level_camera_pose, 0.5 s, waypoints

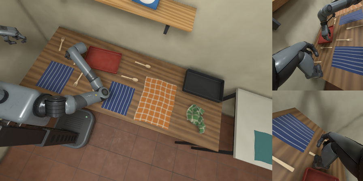R -400 1018 609, 0 100 0, -94 0 34, 16, tips 17 24 107, 26 69 109, 6 44 75, -13 40 67. L -690 831 605, -1 100 -1, -90 -1 -44, 16, tips 17 -24 107, 26 -69 109, 6 -44 75, -13 -40 67. Base. Camera 1146, 11 94 33, 99 -11 0
R400755402500600500406500534016t500500500i500500500m500500500r500500500 L327708401499600499410499456016t500500500i500500500m500500500r500500500 B500500500

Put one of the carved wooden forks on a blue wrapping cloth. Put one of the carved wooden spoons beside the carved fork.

R398764417501600501405500531017r500499500 L341741436501600499401501485017
